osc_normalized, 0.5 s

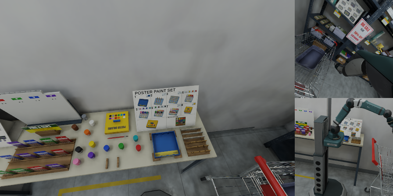R 671 -119 415, -1 0 -100, 98 -21 -1, 0, tips 46 54 115, 20 46 120, 5 40 64. Base. Head 83 52. Camera -51 248 825, 8 62 -78, 99 -12 0

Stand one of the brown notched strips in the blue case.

[0.055, 0.738, -0.012, -0.002, 0.002, 0.301, 1.00, 0.000, 0.000, 0.000, 0.000, 0.000, 0.000, 0.000, 0.000, 0.000, 0.000, 0.000, 0.000, 0.000, 0.000]
